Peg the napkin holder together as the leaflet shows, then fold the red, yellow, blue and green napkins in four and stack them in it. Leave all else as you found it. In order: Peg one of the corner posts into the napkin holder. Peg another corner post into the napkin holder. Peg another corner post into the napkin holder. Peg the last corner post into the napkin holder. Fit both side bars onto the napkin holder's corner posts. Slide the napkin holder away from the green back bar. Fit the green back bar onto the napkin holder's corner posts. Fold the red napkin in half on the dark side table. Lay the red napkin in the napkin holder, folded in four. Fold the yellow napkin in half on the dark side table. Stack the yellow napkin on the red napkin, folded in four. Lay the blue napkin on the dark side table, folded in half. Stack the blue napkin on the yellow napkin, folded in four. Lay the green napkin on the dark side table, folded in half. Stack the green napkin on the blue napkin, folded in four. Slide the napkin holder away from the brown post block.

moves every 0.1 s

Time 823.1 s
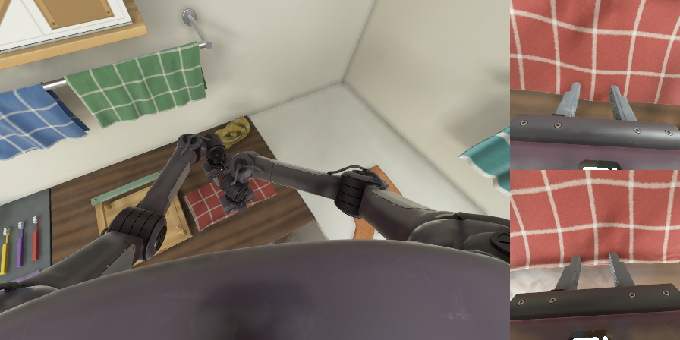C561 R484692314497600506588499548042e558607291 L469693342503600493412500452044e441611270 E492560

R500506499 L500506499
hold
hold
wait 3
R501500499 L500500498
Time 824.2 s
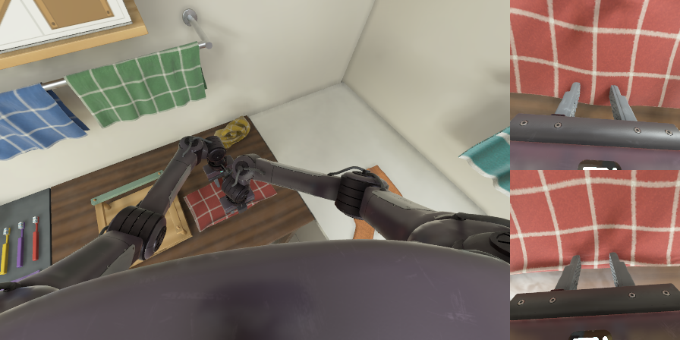C561 R484694314497600506588500548042e558607290 L469695342503600494412500452044e440610271 E492560

R500502499 L500503498
R500501500500500500497 L500504498500500500495
R500501500
R500501500 L500503498
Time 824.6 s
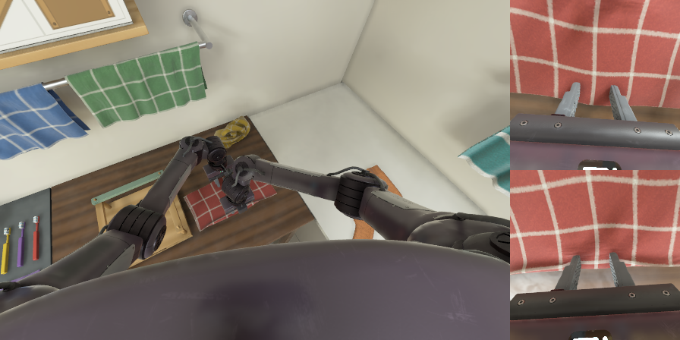C561 R484695315497600506588500548042e558608291 L469696343503600494412500452043e440610272 E492560

R500502500
R500503500
L499502498
R501503500500500500496 L499502498499500500496
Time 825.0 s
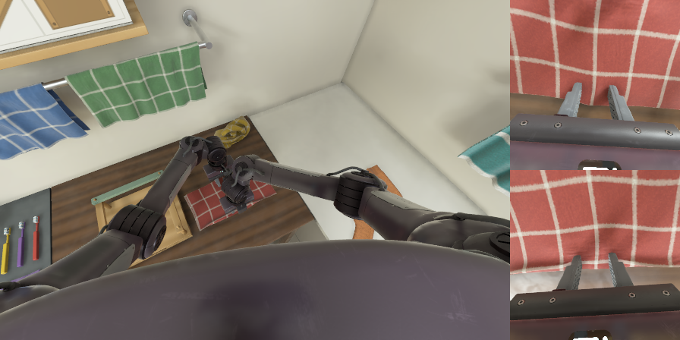C561 R484696315497600506588500548039e558608291 L469695343503600494412500452039e440610272 E492560

L500503498
hold
hold
R501502500500500500495 L500503498500499500496
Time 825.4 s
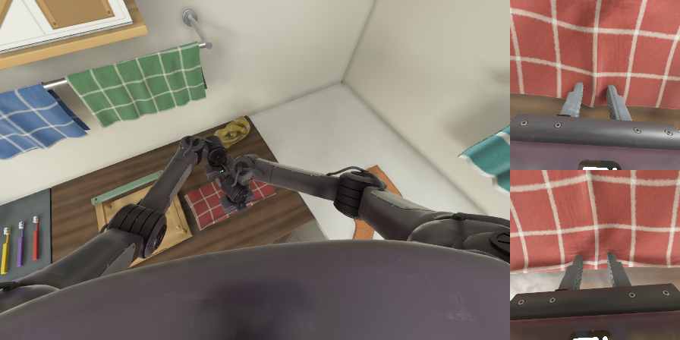C561 R484696315497600506588500548036e558607291 L469695343503600494412500452035e440610272 E492560

hold
R501503499 L499503497
hold
R501502499501500500496 L499503497499500500496
hold
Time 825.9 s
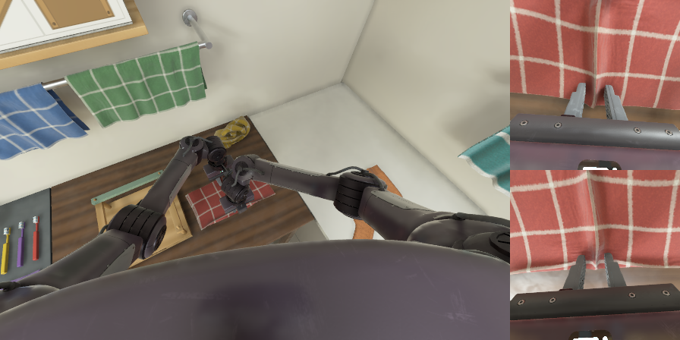C561 R484695315496600506588500548027e558607291 L469695343503600494412500452028e440610272 E492560

R501503499
hold
R501503499500500500496 L499504497500500500496
hold
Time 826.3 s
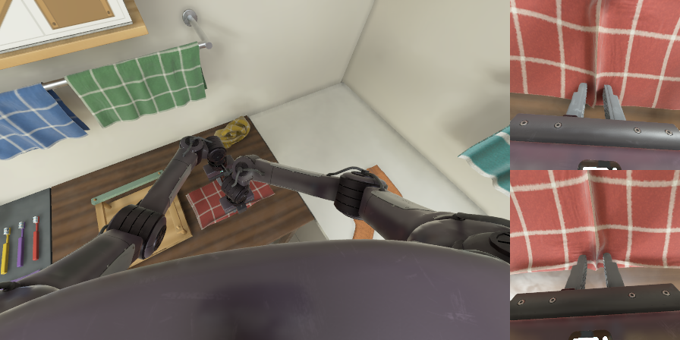C561 R484695315496600507587500548024e558608291 L469695343504600494412500452024e440610272 E492560

hold
L500503497
R502503499500501499495 L500503497499500500495
hold
R501503499500500500500
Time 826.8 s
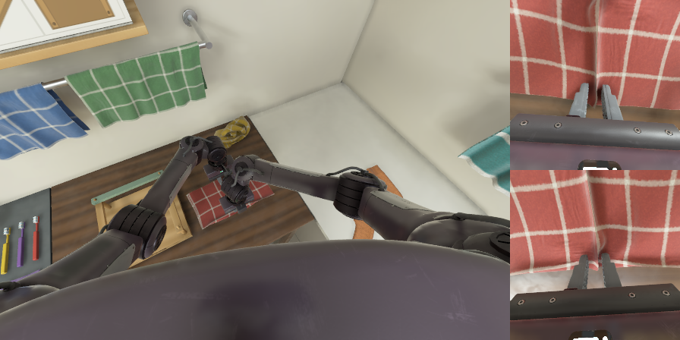C561 R484695315497600507588500548019e558608291 L469695343503600494412500452019e440610272 E492560

hold
R502503499500500500496 L499503498499500500496
hold
hold
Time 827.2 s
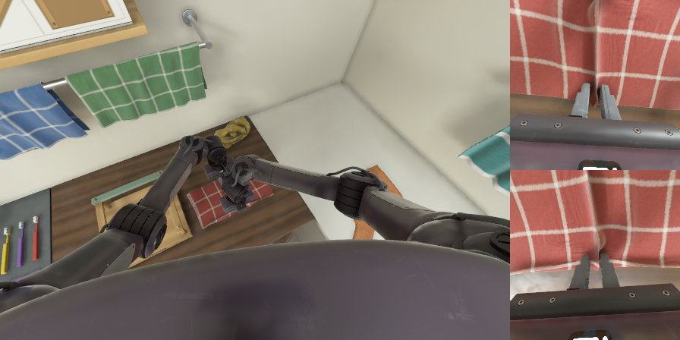C561 R484695315496600507588500548016e558608291 L469695343504600494412500452015e440610272 E492560

L499504497
R502503499500500499495 L499504497500500500496
L499503497
hold
L499504497
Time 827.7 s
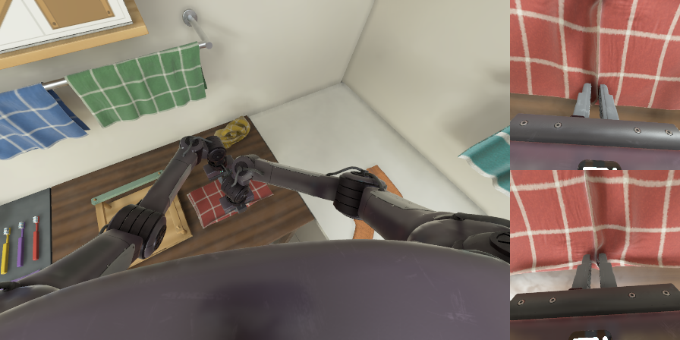C561 R484695315497600506588500548011e558608291 L469695343504600494412500452012e440610272 E492560

R502504499500500500496 L499504497499499500496
hold
R501503499500500500497 L500504498500500500497
hold
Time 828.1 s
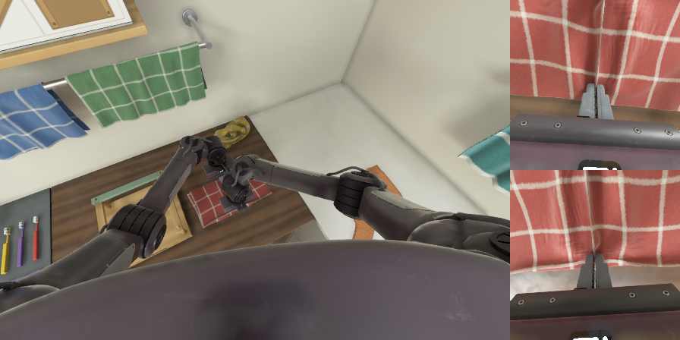C561 R484695315496600506588500548002e558608291 L469695343504600494412500452002e440610272 E492560

L499503497
hold
R502504498500500499497 L499504497499500500497
R502504498500500499504
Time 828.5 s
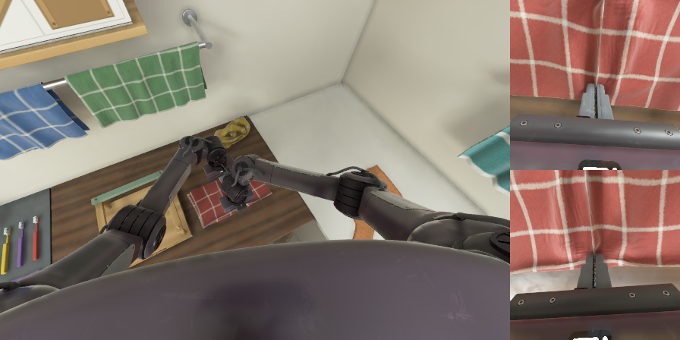C561 R484695315496600507588500548002e557608291 L469695343504600494412500452002e440610272 E492560

hold
L499503497500499500504
R502503499
hold
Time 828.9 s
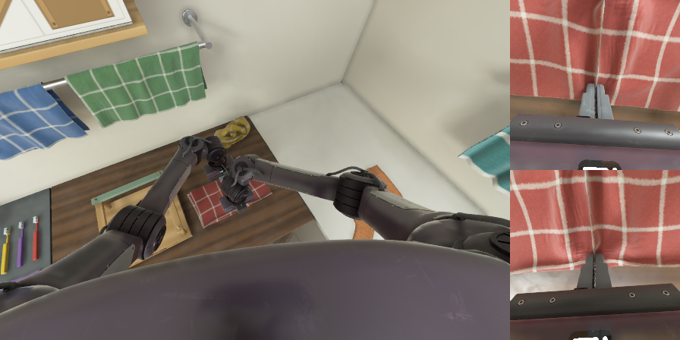C561 R484695315497600506588500548002e558607291 L469695343504600494412501452002e440610271 E492560

hold
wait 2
R502501498 L499502497
R502499498 L499500497
R501496498 L499496498
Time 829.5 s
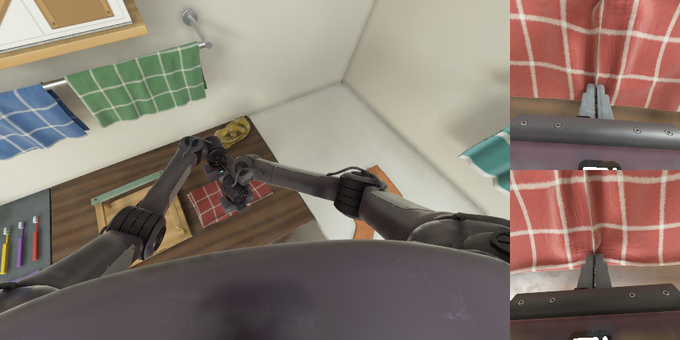C561 R484695315497600506588500548002e558607290 L469695342504600494412501452002e440610271 E492560

R501493498 L499493498499500501500
R501492498 L500491498
R501491498 L501490499
R501491498 L500491498
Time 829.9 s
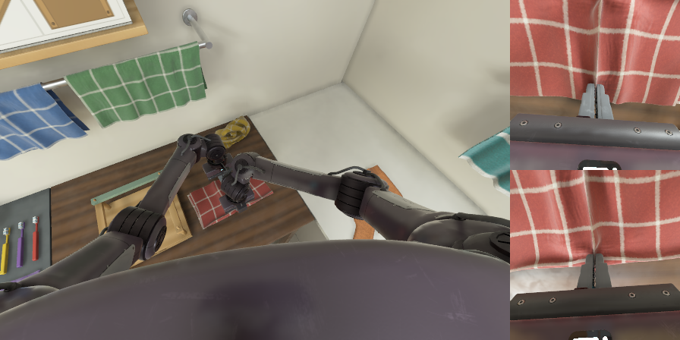C561 R484692314497600506588500548002e559607290 L469692342503600493412499452002e440611270 E492560

R501492499 L500491499
R501491499 L500492499
R500491499 L500492499
R501494498 L500493498
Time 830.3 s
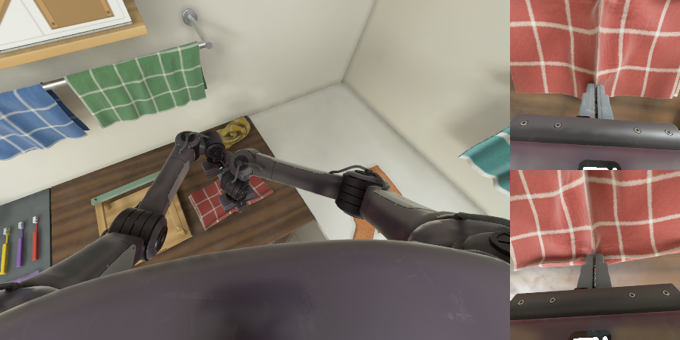C561 R485689314497600507588500548002e559607290 L469689342503600493412500452002e441611270 E492560

R500496498 L500495499
L500497499
hold
hold
hold
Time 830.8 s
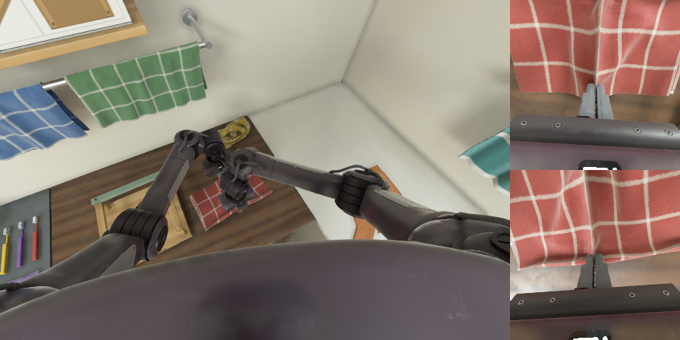C561 R485687314497600506588499548002e559607290 L469688342503600493412499452002e441611270 E492560

hold
Le494491512
L501499499e490485518
Le490484518
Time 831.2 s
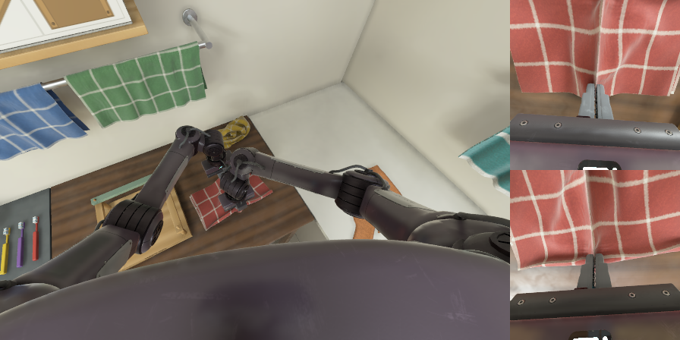C561 R485687314497600506588500548002e559607291 L469688342503600493412499452002e439608273 E492560

Le492484517
Le493484516
Le494484515
Le495484514
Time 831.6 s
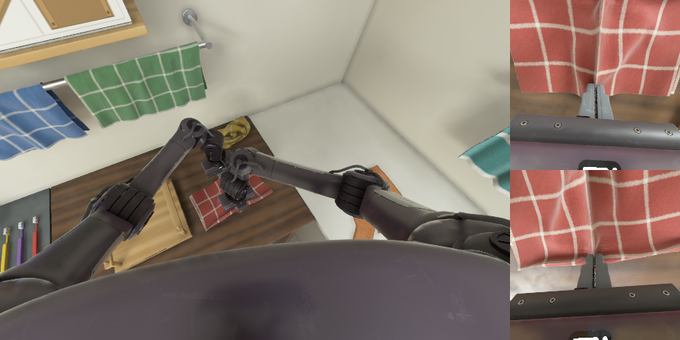C561 R485687314497600506588500548002e559607290 L469688342503600493412499452002e435603279 E492560

Le496485514
Le497485513
Le498485512
Le499484512
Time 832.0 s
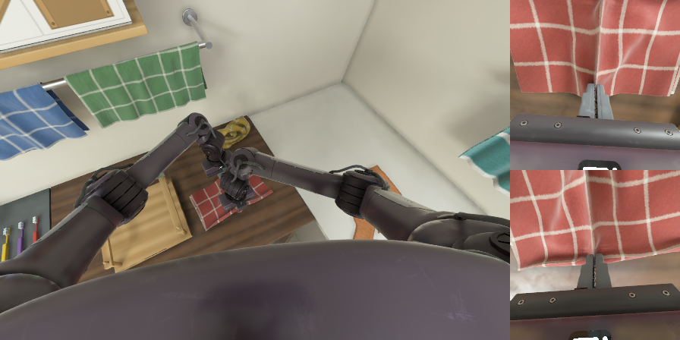C561 R485687314497600506588500548002e559607290 L469688342503600493412499452002e432597284 E492560

Le500485511
Le501485511
Le502485511
Le502485510
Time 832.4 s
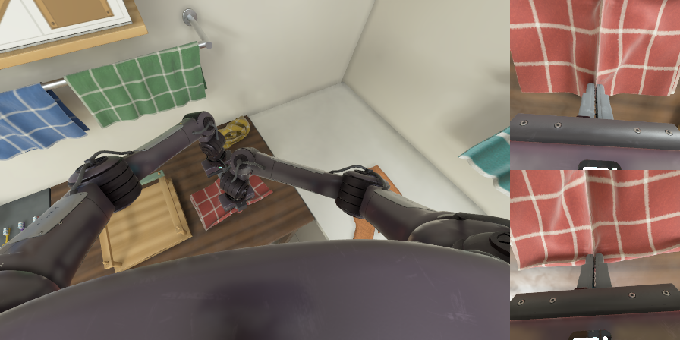C561 R485687314497600506588500548002e559607290 L469688342503600493412499452002e431590288 E492560

Le503485510
Le504484509
Le505484509
Le505485508
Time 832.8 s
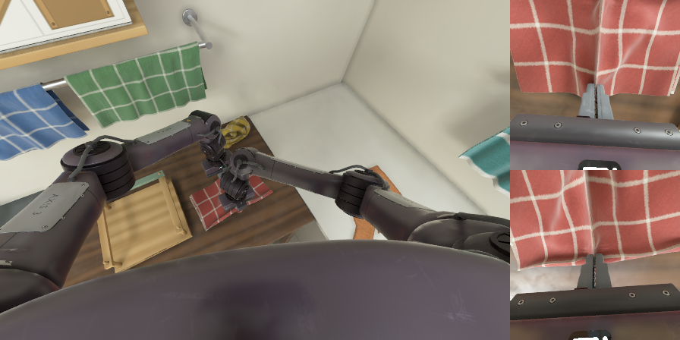C561 R485688314497600506588500548002e559607290 L469688342503600493412499452002e431584292 E492560

L500499499e506485508
Le507485508
Le507485507
R501496499 L500495499
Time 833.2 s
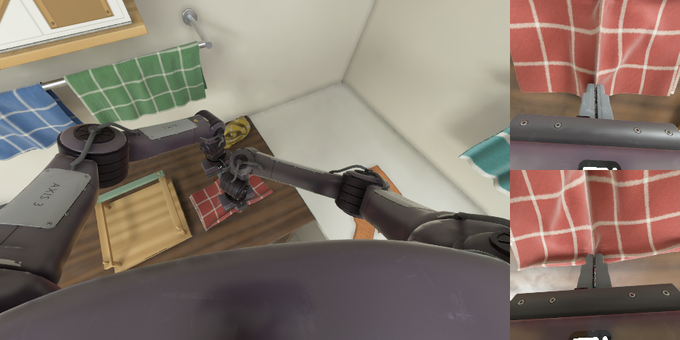C561 R485687314497600506588500548002e559607290 L469687342503600493412499452002e432577295 E492560

R501491499 L500491499e500490503
R500485499 L499485498
R500480499e498492508 L499480498
R500477499e498487513 L500477499
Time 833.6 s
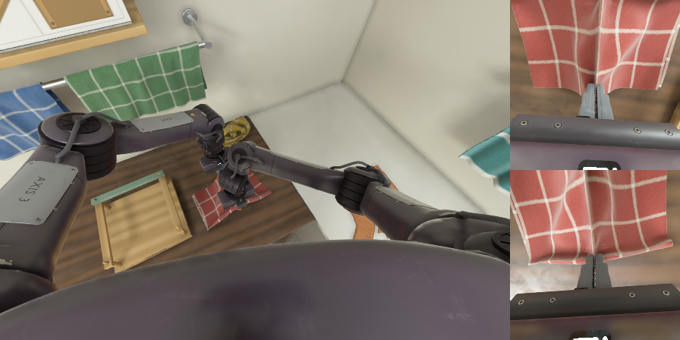C561 R485680314497600507588500548002e559606292 L469681342503600493412499452002e429571296 E492560

R501477499e499483517 L500477499
R500477499e499476522 L500477499
R500477499499500500500e499470525 L500476499
R501477499e499469523 L500477498
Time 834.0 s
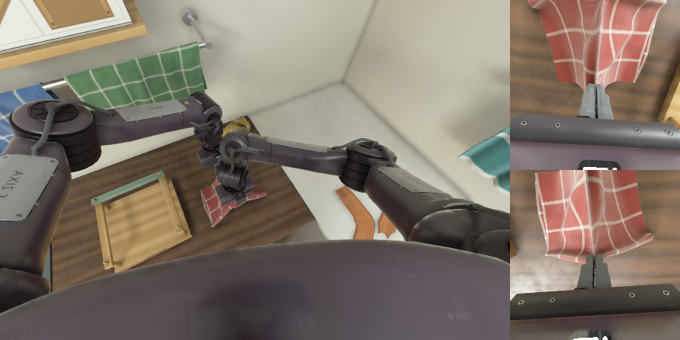C561 R485670314497600506588500548002e559596301 L469671342503600493412499452002e425565297 E492560

R501477499e499471520 L500477498
R500477499e498472517 L500477499
R501477499e498472515 L499477498
R502478500500499499500e498473513 L499478497500499500500
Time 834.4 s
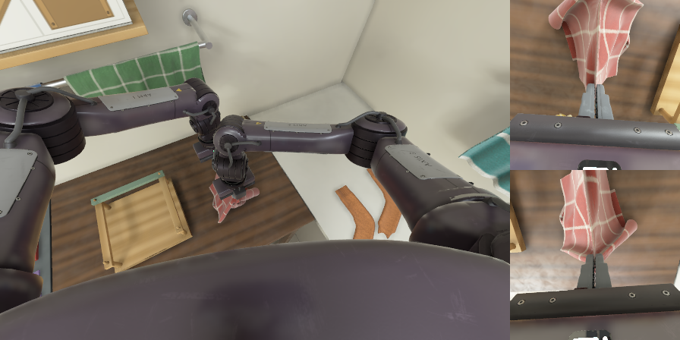C561 R485662314497600506588500548002e559583308 L468662341503600493412499452002e422560296 E492560

R502480502501496498500e497476511 L498481496501496499500
R502483503503493498500e496478509 L498483497503493498500
R502486503504492497500e495480507 L498486497504492497500
R502487503504491497500e495478507 L498487497504491497500
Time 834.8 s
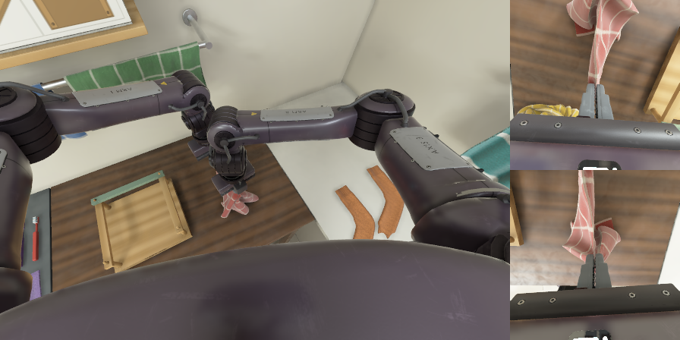C561 R486654315499600510583495556002e557573312 L468655341506600498417504444002e415557294 E492560

R502487503504490497500e495476507 L497488496504490497500
R502487504505490497500e493476506 L497487496504490496500
R503487505504490497500e494475505 L497487495504490496500
R503487505504490496500e493475504 L497487495504490497500
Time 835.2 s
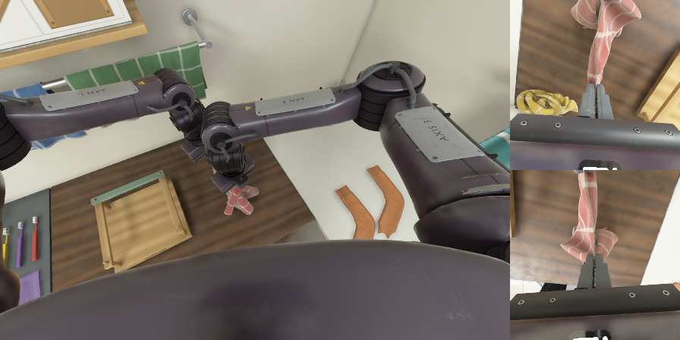C561 R487648318502599517572487568002e555562315 L466648339512599506428513431002e406555290 E492560

R503487505504490496500e493475503 L497488496504490497500e484503489
R503487504505490497500e493474502 L497488496505490497500e485506489
R503488505505490497500e495474501 L496488495504490497500e492505494
R503487505504490497500e494474500 L496487496504490497500e487500490
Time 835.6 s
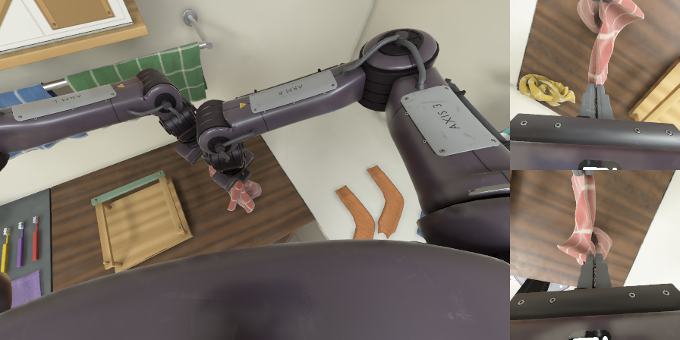C561 R488643320504597524560478577002e552551316 L464643338515598514440520422002e399557285 E492560

R503487505504490497500e494473499 L496487496505490496500e486498489
R504487504504490497500e495475498 L497487496505490496500
R503487504504490497500e493473496 L497487496504490497500
R503487505505490497500e493473495 L497488496504490497500
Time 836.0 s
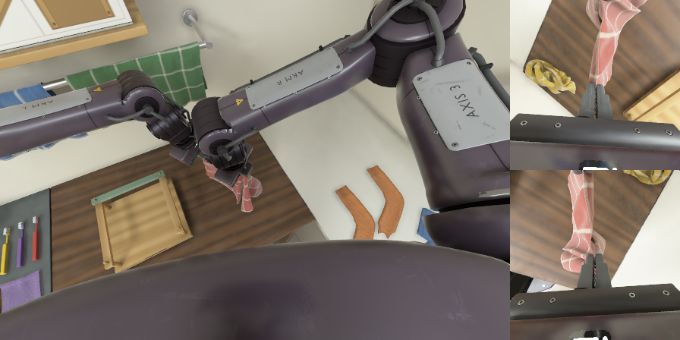C561 R489638323504595531546471584002e549539315 L462638337517596523454529416002e392555279 E492560

R504487505505490497500e494475494 L497488496504491497500
R503487505504490497500e496479495 L497486496504491497500
R503487504504490497500e498485496 L497487496505490497500
R503487505504490497500 L497487496505489497500
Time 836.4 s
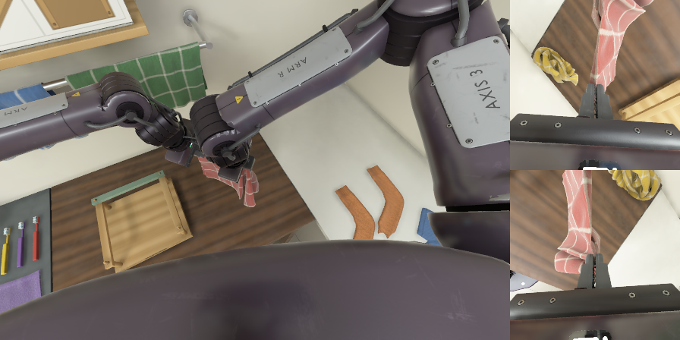C561 R490633325504593537533464587002e548529313 L461633335517593531467536413002e388555274 E492560

R504487505504490497500 L496487496504490497500
R503489504504492497500 L497489497503492498500
R502492502503495498500 L499492497502494498500
R502496500502497499500 L499496498502497499500
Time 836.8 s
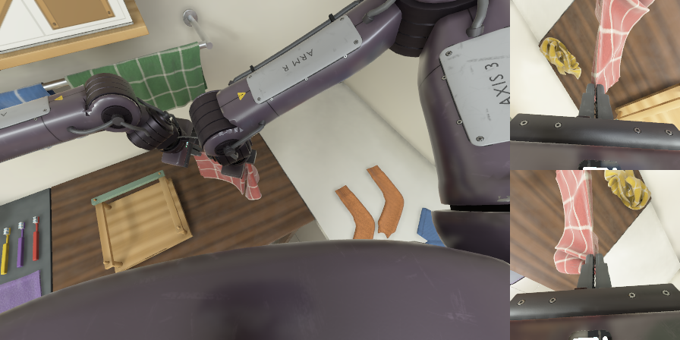C561 R490628327503590543520458588002e548526312 L459629334517591538480541411002e385554271 E492560

L500498499501499500500
hold
hold
hold
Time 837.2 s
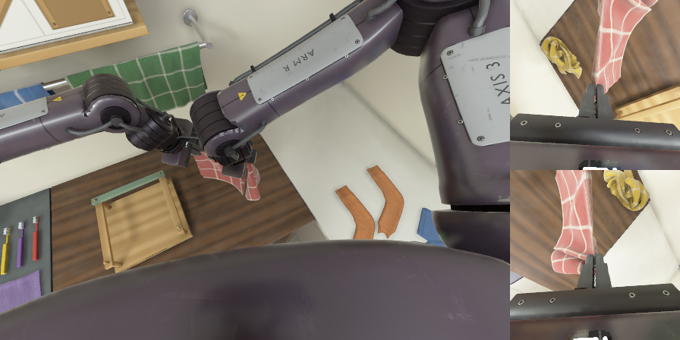C561 R491628327502590543520457588002e549526312 L459629334517591539480542411002e384554270 E492560

hold
R501499499
hold
hold
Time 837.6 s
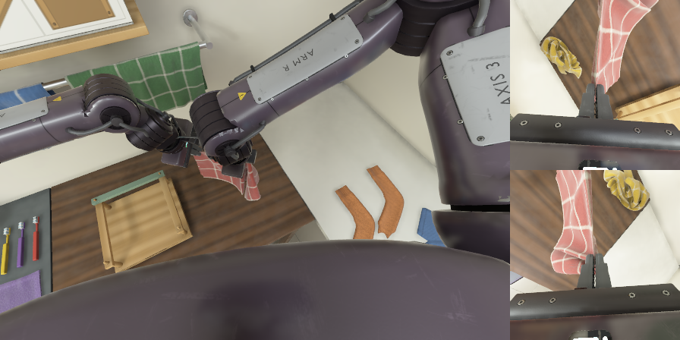C561 R490628328502590543520457588002e548526312 L459629334516591539480542411002e384554271 E492560

hold
hold
hold
hold
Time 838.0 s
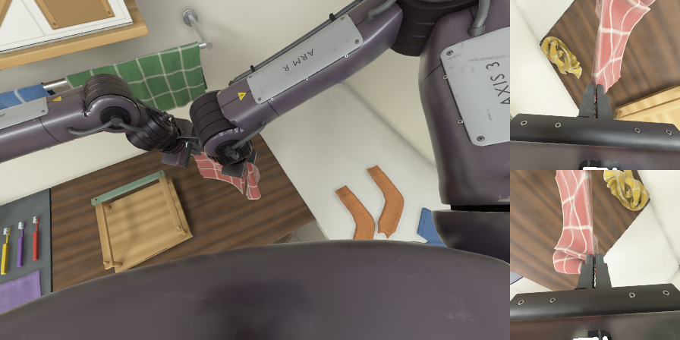C561 R490628328502590543520457588002e548526312 L459629334516591539480542411002e384554270 E492560

hold
hold
hold
hold
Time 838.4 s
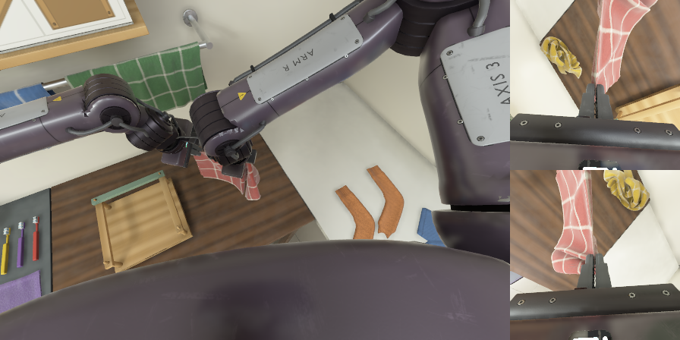C561 R490628328502590543520457588002e548526312 L459629334516591539480542411002e384554270 E492560

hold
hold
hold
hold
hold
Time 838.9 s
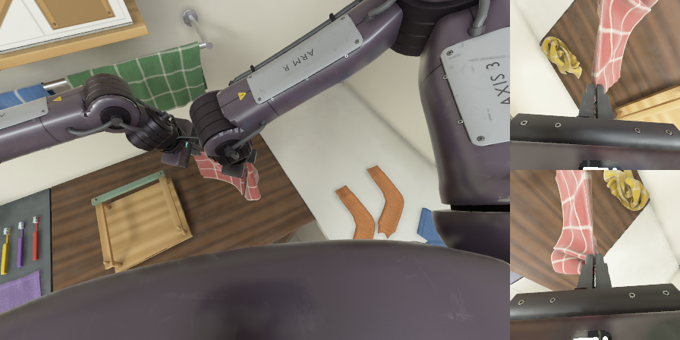C561 R490628328502590543520457588002e548526312 L459629334516591539480542411002e384554270 E492560

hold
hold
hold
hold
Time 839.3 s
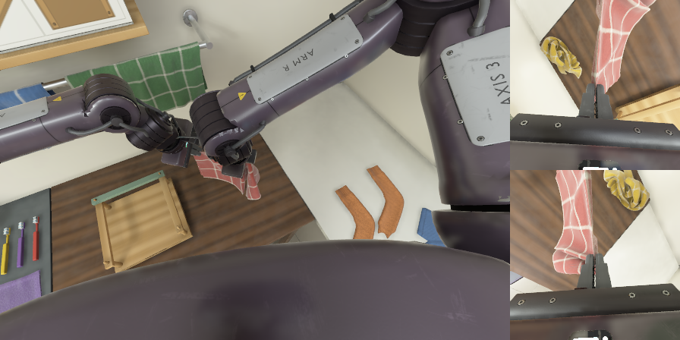C561 R490628328502590543520457588002e548526312 L459629334516591539480542411002e384554270 E492560

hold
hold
R506502501498498500500 L505502500499498500500
R511505505497495500500 L510505500497495500500
R516507509496493500500 L516507501496493500500
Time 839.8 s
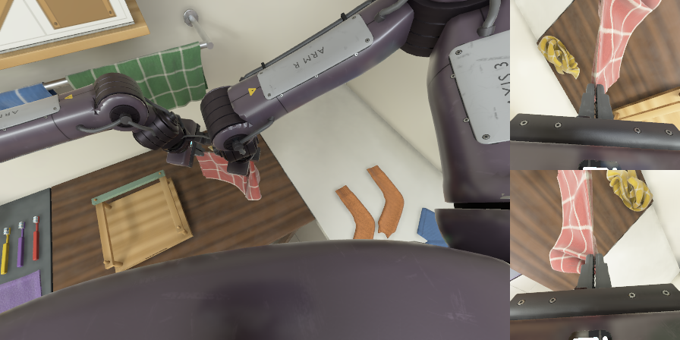C561 R493630329501591540515460590002e553526312 L462630335515592537485539409002e387555273 E492560

R519509511495491500500 L519509501495491500500
R519510511494491500500 L520510501494490501500
R519510510494491500500 L519510500494490501500
R519509510494490500500 L519509500494491500500
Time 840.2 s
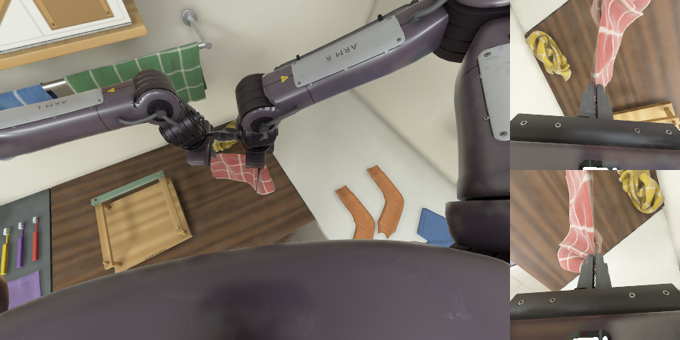C561 R501635334496595532502468595002e564528312 L469635335509595530498531405002e396557282 E492560

R518509510494490500500e524503497 L519509500495491499500
R518510511494491500500 L519509500495490500500e524498518
R518509511495491500500e522510498 L519510499494490500500e526492519
R519509511495490500500e524516498 L519509501494491500500e527491517
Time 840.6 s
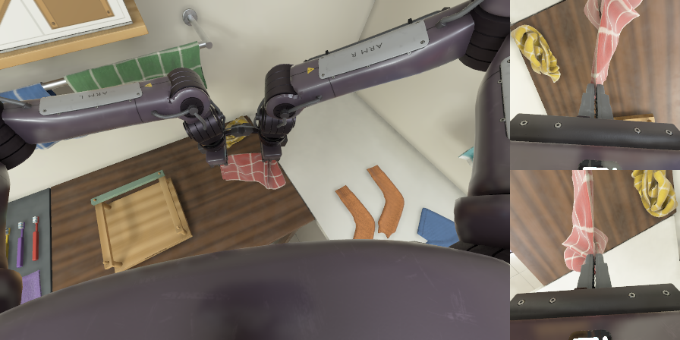C561 R508638339493597523490476597002e575530311 L477639336507597524511523403002e407556290 E492560

R519510511494490500500e521518498 L519509500494491500500e527494514
R517511509494491500500e515518499 L516510499495491500500e524500511
R513512507495491500500e508514500 L513512498495491500500e520506508
R508513504495492499500 L508513496495492499500e515510505
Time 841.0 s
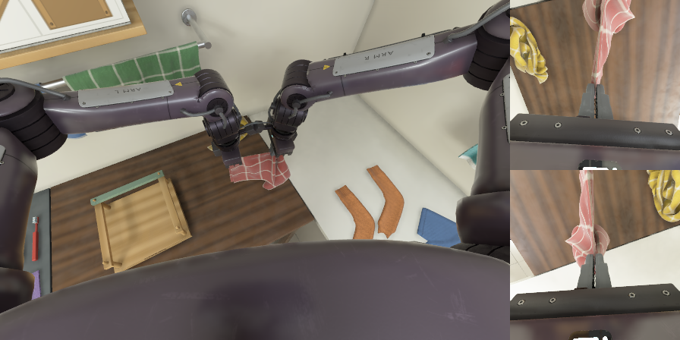C561 R515644344489599512474485596002e581537310 L484644336504599515525514404002e416556295 E492560

R503513502496494499500 L503513494496493499500e508510502
R498513500497495499500 L499513493496494499500e503509500
R496513498497495498500 L497514492497495499500e500508499
R495512497497495498500 L496513493497496499500
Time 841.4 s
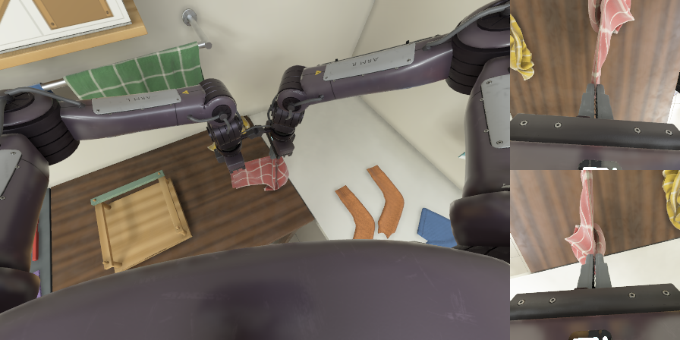C561 R515650344491599506466491594002e578540312 L485651333504599510534508406002e418560295 E492560

R494513496497496499500 L495513492497496499500
R493513496498497499500 L494513492498496499500
R492512496498497499500 L493513492498497499500
R491512495499497499500 L491512492498498499500
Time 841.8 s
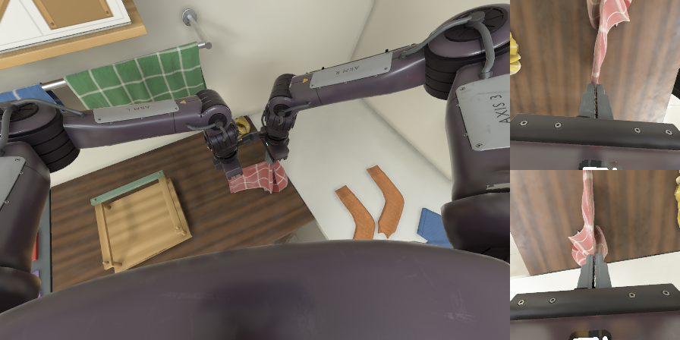C561 R512656343492600502462495592002e573544314 L482657330505600507538504408002e417563294 E492560

R490511494499498500500 L490511492499498499500
R490511493499499500500 L491511492
R490510494500498500500 L490511492499498500500
R490511494500498499500 L490511492
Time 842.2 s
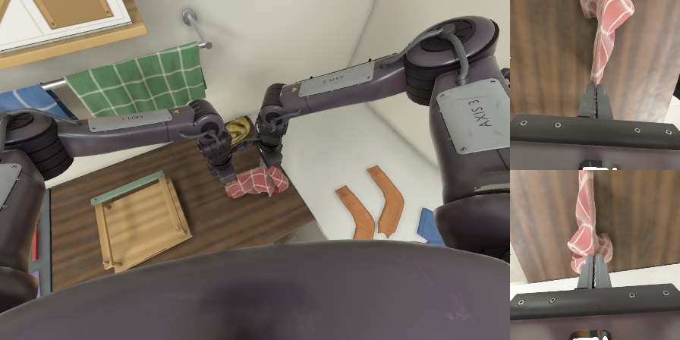C561 R507662341492600501459496591002e569547315 L478662327506600505541502409002e413566292 E492560

R490511493 L490511491499498500500
R490510493499499500500 L489511491
R490510494499498500500 L490510492500499500500
R490511493 L490510492500498499500
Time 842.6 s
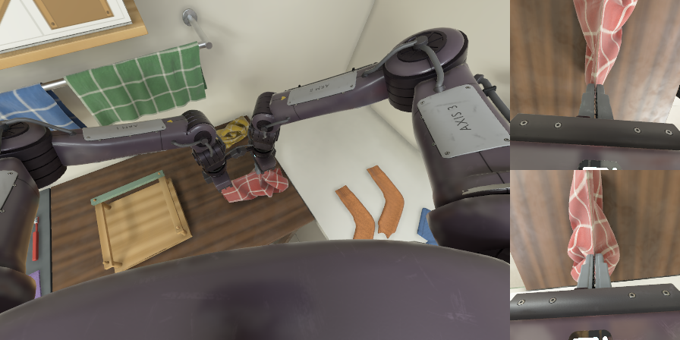C561 R503666338493600499457498590002e564551316 L474666325506600505543502410002e410569290 E492560

R490511493499499499500 L490511492499498499500
R489510494499498500500 L489511492
R489510494500498500500 L489510492499499500500
R489509493500499499500 L490510492499498500500
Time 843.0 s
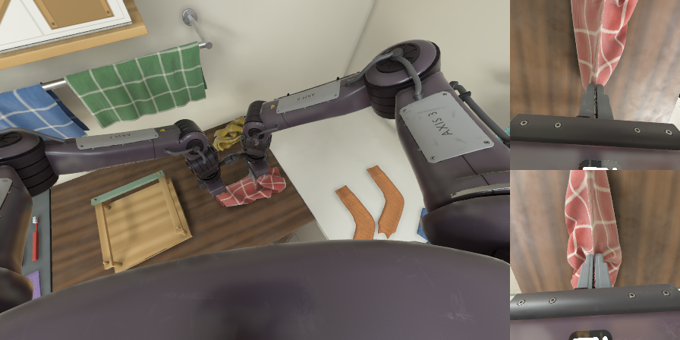C561 R498672336493600498455499589002e558555316 L469672321507600503545500411002e406571287 E492560

R490509493499499499500 L489510492499498500500
R489509493e484507499 L489508492
R488508492e484506499 L488507492
R488507492 L487507491
